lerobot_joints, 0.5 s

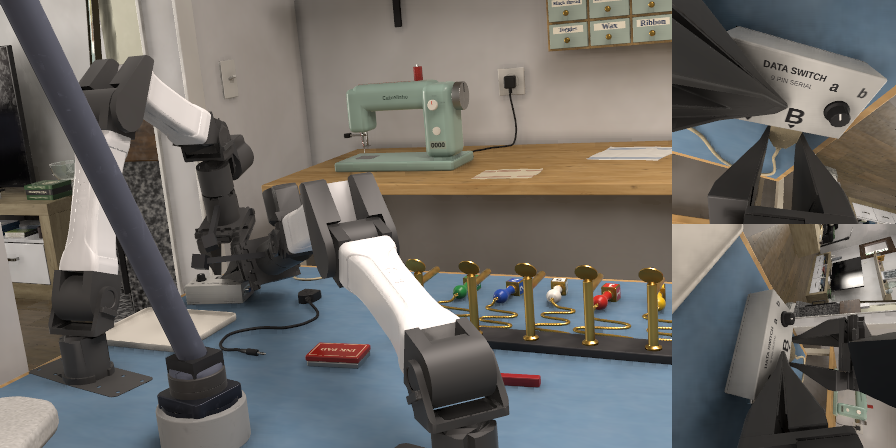R joints 57 75 37 2 76 84, 392 359 41, 29 88 -39, 13 37 92, 0. L joints -15 23 98 45 94 13, 429 399 27, 22 13 -97, -47 88 1, 30. Camera -598 -724 437, 75 63 -22, 62 -78 -10
{"right_j1.pos": 56.8, "right_j2.pos": 75.0, "right_j3.pos": 37.1, "right_j4.pos": 1.6, "right_j5.pos": 76.2, "right_j6.pos": 84.5, "right_grip.pos": 0, "left_j1.pos": -14.6, "left_j2.pos": 22.6, "left_j3.pos": 98.3, "left_j4.pos": 44.8, "left_j5.pos": 94.0, "left_j6.pos": 12.8, "left_grip.pos": 40}

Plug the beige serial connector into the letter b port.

{"right_j1.pos": 56.8, "right_j2.pos": 74.7, "right_j3.pos": 37.3, "right_j4.pos": 2.1, "right_j5.pos": 75.9, "right_j6.pos": 84.5, "right_grip.pos": 0, "left_j1.pos": -14.7, "left_j2.pos": 20.9, "left_j3.pos": 100.3, "left_j4.pos": 43.4, "left_j5.pos": 94.1, "left_j6.pos": 14.0, "left_grip.pos": 64}
